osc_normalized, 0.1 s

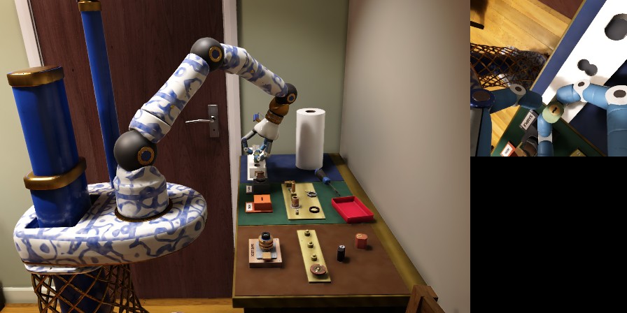R 372 338 78, -45 2 -89, 89 2 -45, 24, tips 0 -17 129, 21 7 131, -21 7 131. Base. Camera 368 -919 554, -5 93 -35, 100 4 -4

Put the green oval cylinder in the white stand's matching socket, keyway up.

[-0.001, -0.002, -0.016, -0.011, -0.016, 0.007, 0.87, 0.000, 0.000, 0.000, 0.000, 0.000, 0.000, 0.000, 0.000, 0.000, 0.000, 0.000, 0.000]
